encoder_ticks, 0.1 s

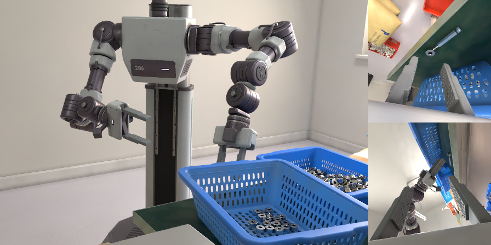R joints 29 3 -17 92 -59 -14 131, 569 129 137, 35 93 -14, -21 -7 -97, 70. L joints 99 53 -122 84 -40 -3 -77, 638 380 44, 45 -9 -89, 32 94 7, 43. Torso joints 631. Camera 1730 529 459, -94 -23 -23, -25 97 2
2380,2087,1850,3090,1379,1885,3535,70,3176,2651,660,3009,1589,2019,1172,43,631

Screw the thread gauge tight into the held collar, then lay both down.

2380,2087,1850,3090,1379,1884,3535,70,3232,2673,671,3047,1531,2027,1183,70,631
